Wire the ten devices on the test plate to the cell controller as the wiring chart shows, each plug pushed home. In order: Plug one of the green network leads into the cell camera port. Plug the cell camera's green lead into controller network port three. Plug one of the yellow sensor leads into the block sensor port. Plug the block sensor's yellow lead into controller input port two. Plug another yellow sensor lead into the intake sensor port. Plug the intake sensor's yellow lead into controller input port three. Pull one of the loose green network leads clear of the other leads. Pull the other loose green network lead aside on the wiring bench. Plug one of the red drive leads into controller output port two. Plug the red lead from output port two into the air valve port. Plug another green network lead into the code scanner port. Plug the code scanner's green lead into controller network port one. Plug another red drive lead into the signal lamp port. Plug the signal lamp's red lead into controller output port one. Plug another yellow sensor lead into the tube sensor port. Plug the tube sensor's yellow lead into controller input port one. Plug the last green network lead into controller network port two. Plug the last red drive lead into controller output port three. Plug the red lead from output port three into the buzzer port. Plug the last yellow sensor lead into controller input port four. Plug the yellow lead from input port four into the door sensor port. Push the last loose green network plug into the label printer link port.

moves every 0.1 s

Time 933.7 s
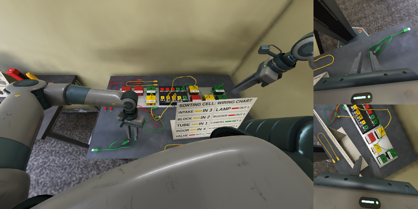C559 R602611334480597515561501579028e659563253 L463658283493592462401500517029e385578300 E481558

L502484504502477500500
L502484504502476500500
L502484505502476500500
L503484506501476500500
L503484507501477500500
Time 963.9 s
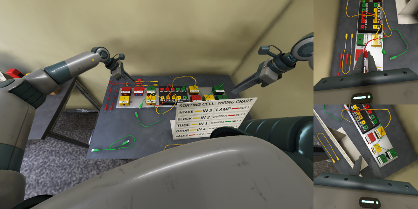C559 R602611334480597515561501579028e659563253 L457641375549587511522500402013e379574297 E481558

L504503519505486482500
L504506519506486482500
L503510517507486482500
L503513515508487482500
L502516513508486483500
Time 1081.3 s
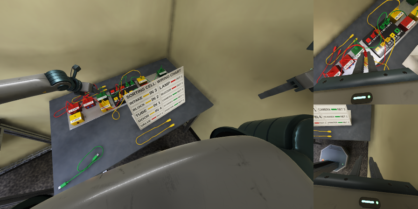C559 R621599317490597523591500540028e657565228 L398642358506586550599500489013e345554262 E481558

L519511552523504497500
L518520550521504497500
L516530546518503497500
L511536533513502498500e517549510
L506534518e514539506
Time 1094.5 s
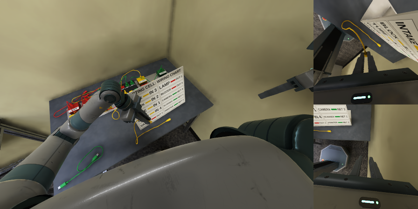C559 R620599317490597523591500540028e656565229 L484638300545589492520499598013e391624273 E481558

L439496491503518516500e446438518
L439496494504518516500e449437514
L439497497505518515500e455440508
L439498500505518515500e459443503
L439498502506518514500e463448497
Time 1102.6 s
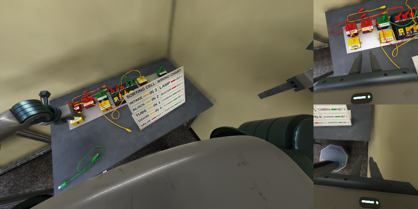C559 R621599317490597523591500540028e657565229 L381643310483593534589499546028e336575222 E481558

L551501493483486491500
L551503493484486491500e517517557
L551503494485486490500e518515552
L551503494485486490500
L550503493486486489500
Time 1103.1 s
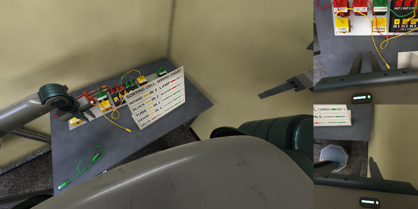C559 R621599317490597523591500540028e657565229 L402645308492599509577500564028e343582244 E481558

L550504493486486488500
L550505493487486487500
L550506493488486487500
L549508493489486486500
L548511494489486486500
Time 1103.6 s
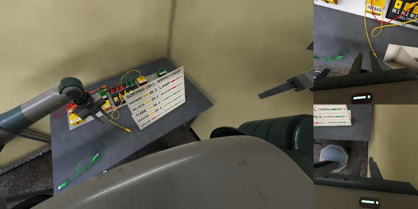C559 R621599317490597523591500540028e657565228 L424647305511599491562500579028e351591257 E481558

L547515494490486485500
L546519494490486485500e514524503
L542527494491487485500
L538533495493488486500
L529538495495491489500
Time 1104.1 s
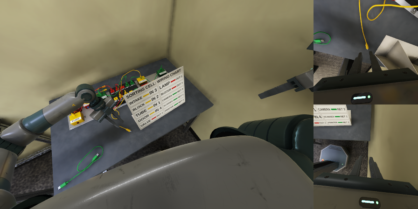C559 R621599317490597523591500540028e657565228 L442658303534592482546501589028e357602258 E481558

L520535496498494494500
L510524497499497497500
L504512498
hold
hold
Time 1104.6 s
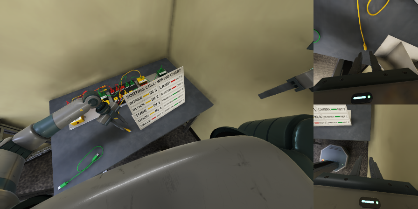C559 R621599317490597523591500540028e657565228 L446666303538590482542500591028e360608255 E481558

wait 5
L498500498
hold
hold
hold
hold
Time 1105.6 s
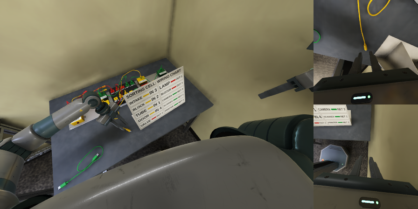C559 R621599317490597523591500540028e657565228 L446666303538591482542500591028e360608255 E481558

L501503498499500496500
L502508498497500492500
L503512497495500488500
L504514497494500485500
L503515497493500483500
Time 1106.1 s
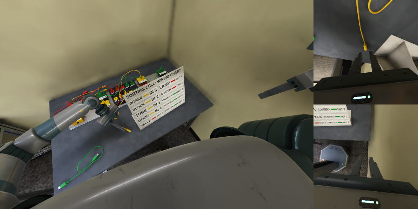C559 R621599317490597523591500540028e657565228 L447671302551583476543500590028e360611252 E481558

L503516498492499482500
L502516498492499483500
L502516499493500485500
L501517498496500490500
L500516499
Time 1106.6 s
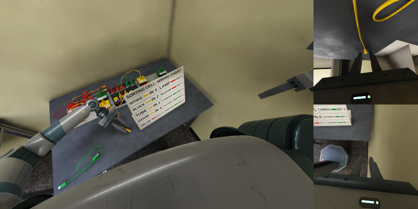C559 R621599317490597523591500540028e657565228 L448678301567567469542500591028e364617249 E481558

L500512498
hold
hold
hold
L499499499500500500472
hold
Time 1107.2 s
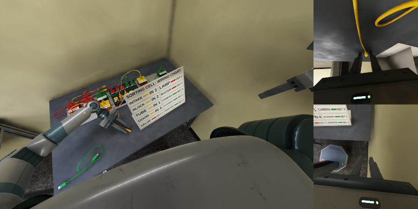C559 R621599317490597523591500540028e657565228 L448680301567567469542500591028e365618248 E481558

hold
hold
hold
hold
L499484500
L498467502
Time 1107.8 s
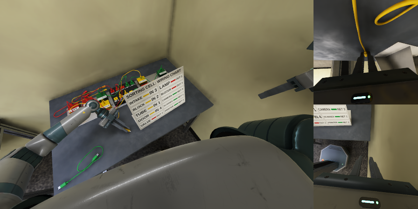C559 R621599317490597523591500540028e657565228 L448678302567567469542500591013e365618248 E481558

L496449505
L495440508
L491437515
L488439523
L484448531501503502500
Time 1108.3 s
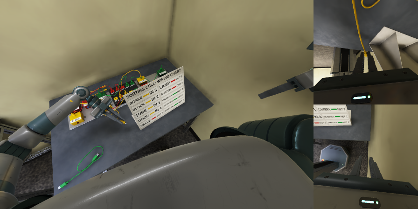C559 R621599317490597523591500540028e657565229 L445653308567567469542500591013e359608253 E481558

L482458534502506505500
L483471531505509510500
L486481525507512513500
L489489520509514515500
L490492518510515515500
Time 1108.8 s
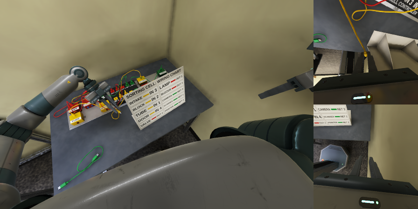C559 R621599317490597523591500540028e657565228 L439643320551579466556500583013e361597268 E481558

L489494518511515515500
L489495518512515514500
L489496519512515514500
L490497519513515513500
L489498519513515513500
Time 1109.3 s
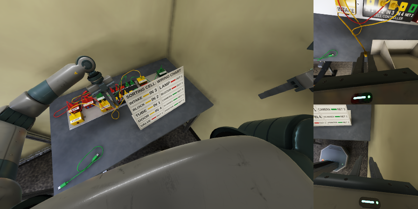C559 R621599317490597523591500540028e657565228 L434642328526593473573500568013e366589279 E481558

L489498518514515512500
L489498518515515511500
L489499518515515510500
L490500519515514510500
L490500519516514509500
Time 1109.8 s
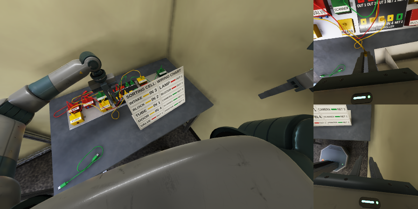C559 R621599317490597523591500540028e657565228 L430642337506599490586500551013e367584283 E481558

L490500519516515508500
L489500518517515508500
L489501518517515507500
L489502518517515506500
L489503519517515505500
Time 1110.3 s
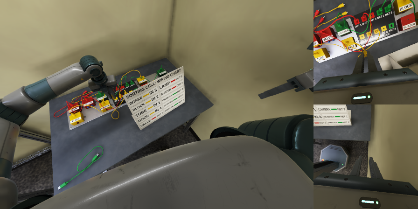C559 R621599317490597523591500540028e656565228 L425642345495599514595500530013e364583281 E481558

L490503518518514505500
L490504518518514504500
L490504518518515503500
L490506518518515502500
L490507517519515501500
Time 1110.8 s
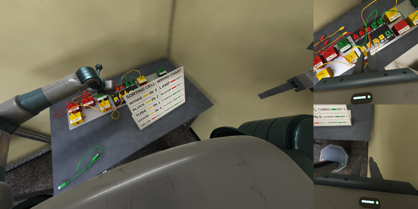C559 R621599317490597523591500540028e657565228 L421645354496592540600500509013e359585274 E481558

L490509516519515501500
L491511515519515500500
L492515514518515499500
L492519512518514498500
L493525509514511498500
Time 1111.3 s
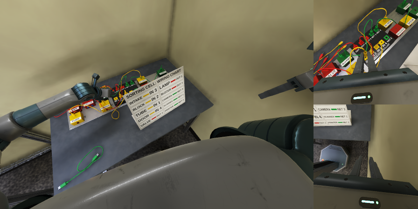C559 R621599317490597523591500540028e657565228 L418651361508578562599500487013e353591261 E481558

L495529506509507499500e498516482
L497523503
hold
hold
hold
hold
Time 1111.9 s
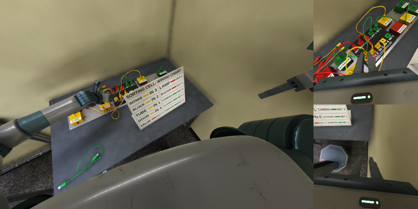C559 R621599317490597523591500540028e657565228 L417658362511575566599500483013e353595256 E481558

L500500498
L498506498501500499500
L497513498
L497516499
L498516499501500500500
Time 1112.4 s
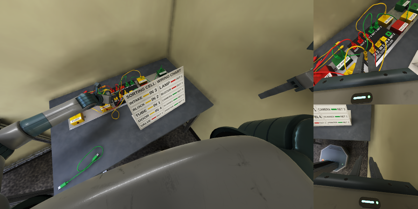C559 R621599317490597523591500540028e657565228 L417663362512574566599500483013e353597255 E481558

L499513499
L500512498
L499510499
L499510499
L499510499
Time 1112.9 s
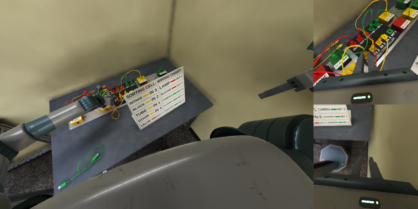C559 R621599317490597523591500540028e657565229 L416667362511573567599500483013e354600254 E481558

L499510499
L499511499
L499511499
L499511499
hold
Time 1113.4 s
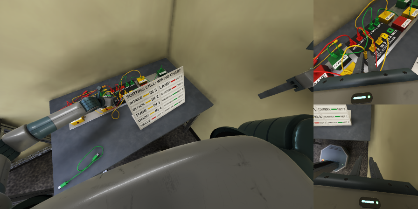C559 R621599318490597523591500540028e656565229 L416668363512573568599500483013e355602254 E481558

hold
hold
L499503498
L499499498499500500515
L499498498
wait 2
